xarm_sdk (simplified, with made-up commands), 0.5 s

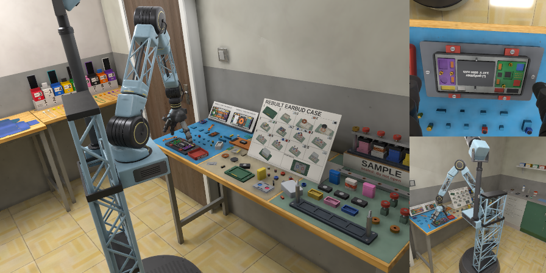R 411 405 75, -1 0 -100, -24 97 0, 152, tips 0 -92 176, 30 125 157, 0 90 178, -30 125 157. Camera -138 -1312 851, 34 85 -41, 90 -42 -12
arm.set_servo_cartesian([410.8, 405.2, 75.3, 179.8, -0.3, -166.3])
arm.set_gripper_position(850)
arm.move_thumb(0.0, -92.4, 176.0)
arm.move_index(30.3, 124.6, 157.0)
arm.move_middle(0.0, 90.4, 178.2)
arm.move_ring(-30.3, 124.6, 157.0)

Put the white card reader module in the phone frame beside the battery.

arm.set_servo_cartesian([437.2, 398.8, 74.8, 179.3, -1.0, -166.3])
arm.set_gripper_position(705)
arm.move_thumb(0.0, -75.5, 175.6)
arm.move_index(30.3, 124.2, 157.9)
arm.move_middle(0.0, 71.7, 177.5)
arm.move_ring(-30.3, 124.2, 157.9)
